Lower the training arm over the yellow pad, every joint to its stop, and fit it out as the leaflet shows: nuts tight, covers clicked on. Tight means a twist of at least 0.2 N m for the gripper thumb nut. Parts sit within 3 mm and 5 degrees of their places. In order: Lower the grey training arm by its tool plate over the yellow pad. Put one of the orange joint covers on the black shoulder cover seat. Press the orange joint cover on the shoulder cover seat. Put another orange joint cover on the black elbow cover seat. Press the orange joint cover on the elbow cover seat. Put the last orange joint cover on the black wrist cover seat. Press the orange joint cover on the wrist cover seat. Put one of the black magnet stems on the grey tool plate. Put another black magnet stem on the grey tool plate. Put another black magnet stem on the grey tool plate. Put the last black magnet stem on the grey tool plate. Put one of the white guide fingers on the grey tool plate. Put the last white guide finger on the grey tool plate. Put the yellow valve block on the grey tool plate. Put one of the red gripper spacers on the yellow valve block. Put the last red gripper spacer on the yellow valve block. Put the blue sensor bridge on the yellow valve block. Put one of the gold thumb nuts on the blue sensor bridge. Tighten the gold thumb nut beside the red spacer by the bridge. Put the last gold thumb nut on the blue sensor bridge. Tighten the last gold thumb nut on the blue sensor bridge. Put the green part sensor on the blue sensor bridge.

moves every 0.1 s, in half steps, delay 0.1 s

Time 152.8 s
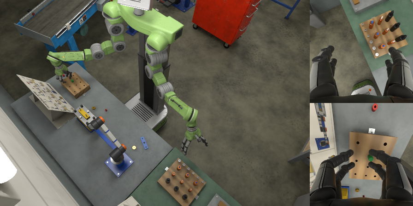C560 R333843511501600500558499581035t519474646i518526647m482526647r482474647e406788533 L575806353522587455407505464126t518574647i518426647m482426647r482574647e531784444

R439540600500496502500
R444548592500496502500
R462552564500496502500
R479550534
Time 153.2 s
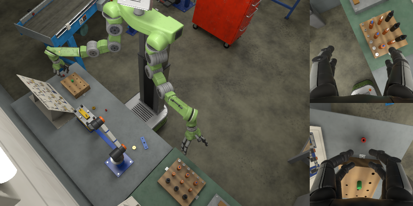C560 R320853532501600500556500583035t519474646i518526647m482526647r482474647e397789540 L575806353522587455407505464126t518574647i518426647m482426647r482574647e531784444

R493534513
R500514502
R502502498
hold
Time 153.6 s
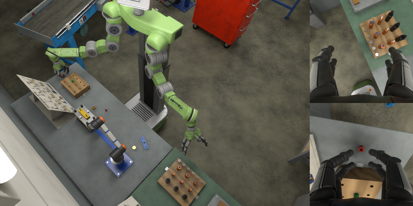C560 R318859534501600500555500583035t519474646i518526647m482526647r482474647e395791542 L575806353522587455407505464126t518574647i518426647m482426647r482574647e531784444

R500500500
hold
R500502502t500502501i500497500m500496500r500503500
R502510502t500502500i500495499m500495499r500504499
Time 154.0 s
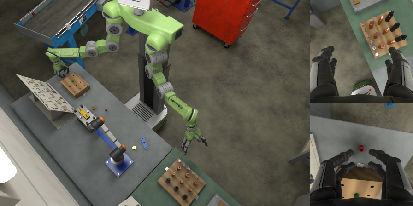C560 R318859534500600500555500583035t519474646i518526647m482526647r482474647e395791541 L575806353522587455407505464126t518574647i518426647m482426647r482574647e531784444

R504520502t500511497i500482495m500482495r500517495
R502526502t500502499i500497499m500497499r500502499
R502526500t500509498i500489497m500489497r500511497
R500520500t500497502i500508503m500508503r500493503
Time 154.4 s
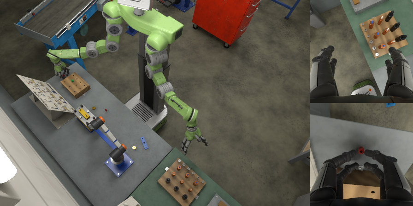C560 R319864534500600500555500583019t519481645i518515645m482515645r482484644e395792541 L575806353522587455407505464126t518574647i518426647m482426647r482574647e531784444

R502514502i500507502m500507502
Rt500495502
hold
Rr500499500
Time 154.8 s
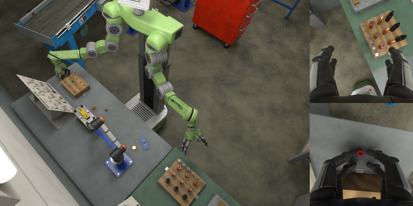C560 R319867534500600500555500583027t519479647i518521646m482521647r482479647e395793541 L575806353522587455407505464126t518574647i518426647m482426647r482574647e531784444

hold
hold
hold
R502500500
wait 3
R500500498t500506500i500495500m500495500r500505500
hold
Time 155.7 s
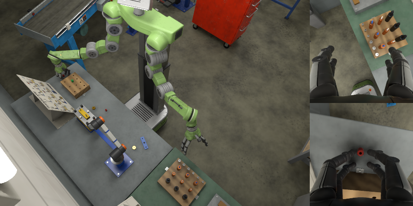C560 R319867534500600500555500583028t519478647i518522647m482522647r482478647e395793541 L575806353522587455407505464126t518574647i518426647m482426647r482574647e531784444

R500500500t500506500i500495500m500495500r500505500
Rt500506500i500495500m500495500r500505500
Rt500506500i500495500m500495500r500505500
Rt500506500i500495500m500495500r500505500
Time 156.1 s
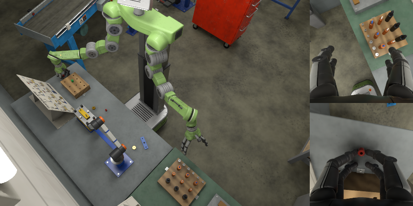C560 R319867533500600500555500583015t519486647i518516647m482516647r482484647e394793541 L575806353522587455407505464126t518574647i518426647m482426647r482574647e531784444

Rt500501499i500500499m500495500r500506500
Rt500500499i500500499m500495500r500506500
Rm500495500r500506500
Rm500495500r500506500
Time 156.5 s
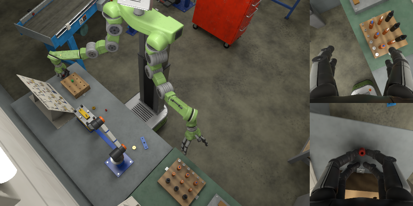C560 R319867533500600500555500583013t519487647i518517647m482510647r482490647e394793541 L575806353522587455407505464126t518574647i518426647m482426647r482574647e531784444

Rt500502499i500498499m500498499r500502499
R500498500t500506498i500492498m500494497r500506497
R500490500t500510496i500487495m500489494r500511493
R502480500t500511496i500484494m500486493r500514493
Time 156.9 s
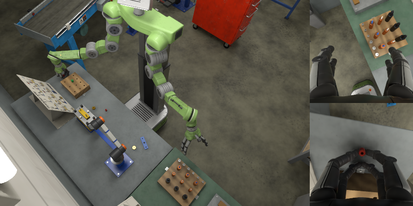C560 R319867533500600500555500583012t519488647i518516646m482507646r482494647e394793541 L575806353522587455407505464126t518574647i518426647m482426647r482574647e531784444

R505460487i500485494
R509440471
R517428444i500485494
R523426421
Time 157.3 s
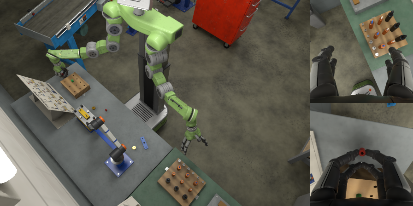C560 R319859530500600500555500583010t519489647i518515646m482506646r482495646e396791540 L575806353522587455407505464126t518574647i518426647m482426647r482574647e531784444

R527428405
R529432401
R529434401
R525438405
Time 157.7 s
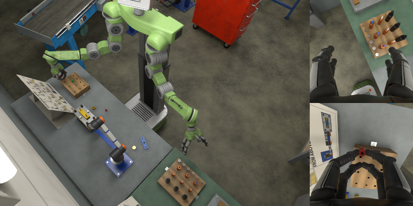C560 R325843511499600500555500583010t519489647i518515646m482506646r482495646e399787533 L575806353522587455407505464126t518574647i518426647m482426647r482574647e531784444

R521450424
R517464446
R509480473
R503494494
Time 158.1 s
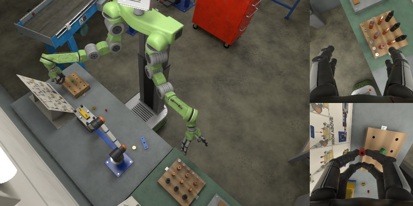C560 R329833495500600500556500583010t519489647i518515646m482506646r482495646e399782526 L575806353522587455407505464126t518574647i518426647m482426647r482574647e531784444

R500498502
hold
hold
B499506500
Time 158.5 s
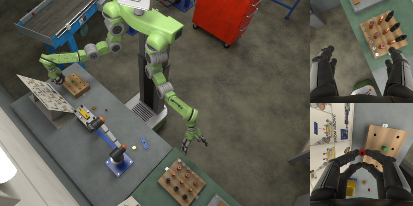C560 R330832493500600500555500583010t519489647i518515646m482506646r482495646e399781525 L576806353522587455407505464126t518574647i518426647m482426647r482574647e531784444

B496515500
B493526500
B490536501
B488545501
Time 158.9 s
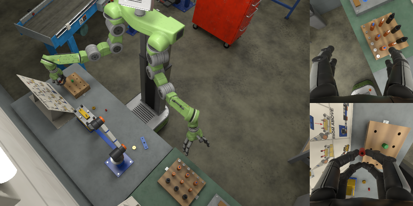C560 R334833490501600500556500583010t519489647i518515646m482506646r482495646e404781522 L579805351523586455407506464126t518574647i518426647m482426647r482574647e537784441

B487552501
B486555501
B485557502
B486556501
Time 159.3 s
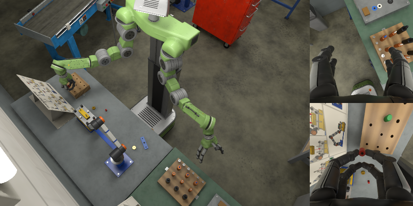C560 R355832478500600500555500583010t519489647i518515646m482506646r482495646e423781511 L601806339522587455407505463126t518574647i518426647m482426647r482574647e556784430

B486554501
B487550501
B489543501
B492534501
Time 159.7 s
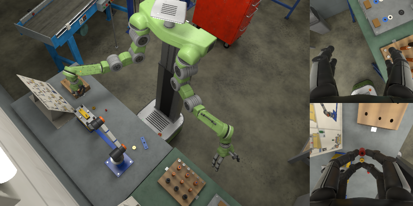C560 R376832465500600500555500584010t519489647i518515646m482506646r482495646e444781498 L623806327522587456407505463126t518574647i518426647m482426647r482574647e578784418

B494524501
B496514500
hold
hold
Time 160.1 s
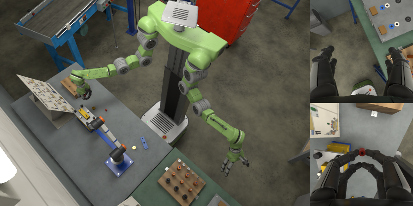C560 R386831459500600500555500584010t519489647i518515646m482506646r482495646e454781493 L634806321522587456407505463126t518574647i518426647m482426647r482574647e588784413

hold
hold
hold
hold
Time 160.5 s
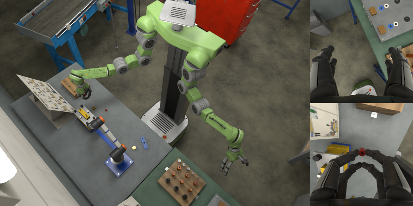C560 R385832460500600500555500584010t519489647i518515646m482506646r482495646e454781493 L632805322523587455407505463126t518574647i518426647m482426647r482574647e588784412

hold
hold
hold
R504488482500486500500
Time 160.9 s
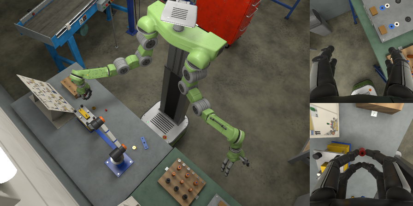C560 R386832460500600500555500584010t519489647i518515646m482506646r482495646e455781493 L633806322522587456407505463126t518574647i518426647m482426647r482574647e588784412

R512474457500472500500
R520460434500458500500
R526452417500448500500
R527446407498444500500
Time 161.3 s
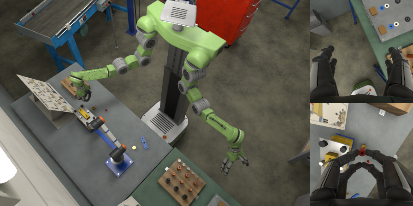C560 R388827451500600500538500593010t519489647i518515646m482506646r482495646e454778488 L633806322523587455407505463126t518574647i518426647m482426647r482574647e588784412

R525446407498444500500
R526454409498444500500
R524464415498448500500
R520486436498458500500
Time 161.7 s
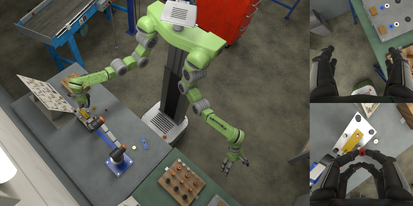C560 R394816430500600500496500600010t519489647i518515646m482506646r482495646e453768478 L633806322523587456407505463126t518574647i518426647m482426647r482574647e588784412

R514508458498470500500
R506524479498484500500
R502528496498494500500
R498520504
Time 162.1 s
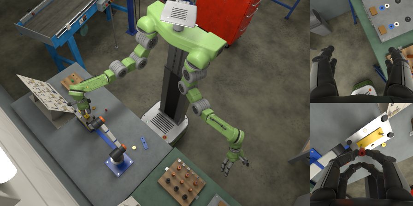C560 R397817419500600500473500596010t519489647i518515646m482506646r482495646e453765471 L633806322523587456407505463126t518574647i518426647m482426647r482574647e588784413

R500512504
R500504504500500500500
hold
hold
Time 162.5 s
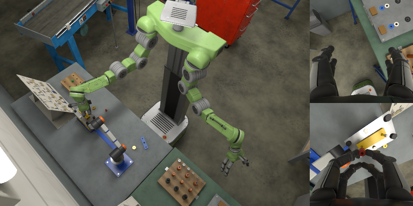C560 R397820419500600500472500596010t519489647i518515646m482506646r482495646e453767472 L633806322523587455407505463126t518574647i518426647m482426647r482574647e588784413

hold
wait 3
R502502504
R504504504
R504506504
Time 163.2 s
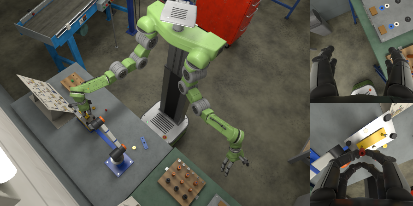C560 R397821420500600500472500596010t519489647i518515646m482506646r482495646e453767472 L633806322523587455407505463126t518574647i518426647m482426647r482574647e588784412

R502508504
R500510502
R498510502
R500506502500500500500
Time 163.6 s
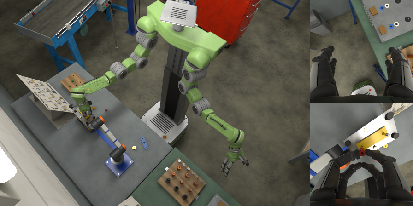C560 R397823420500600500472500596010t519489647i518515646m482506646r482495646e454769472 L633806322523587455407505463126t518574647i518426647m482426647r482574647e588784412

R500502504
hold
hold
R500514504
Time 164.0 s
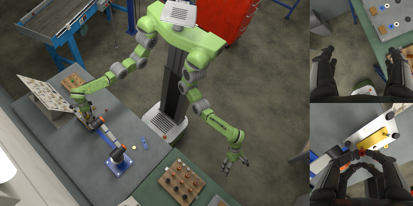C560 R397823420500600500472500596010t519489647i518515646m482506646r482495646e454769472 L633806322523587456407505463126t518574647i518426647m482426647r482574647e588784412

R500530504
R500532504
R498526504
R500518504
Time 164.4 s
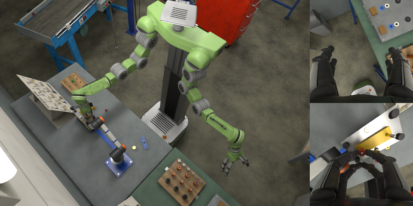C560 R397829420500600500472500596010t519489647i518515646m482506646r482495646e454772472 L633806322523587456407505463126t518574647i518426647m482426647r482574647e588784413

R500512504
hold
hold
hold
